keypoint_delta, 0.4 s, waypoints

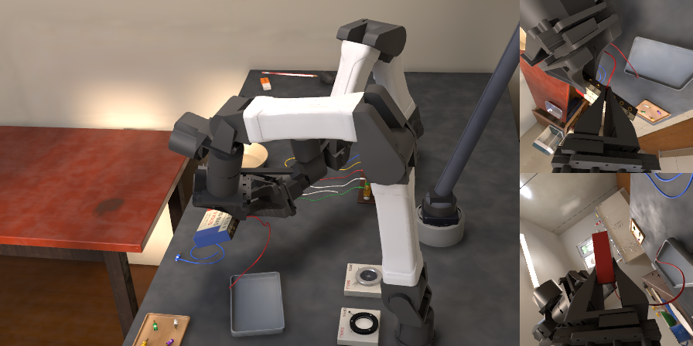R -117 814 1150, -78 13 -61, 30 94 -17, 21. L -89 792 1102, -18 92 34, -1 34 -94, 5. Camera 1764, -4 54 84, 100 7 0

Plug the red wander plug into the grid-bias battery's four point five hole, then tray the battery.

R504500497503510500497491503 L502499498503500504503504495
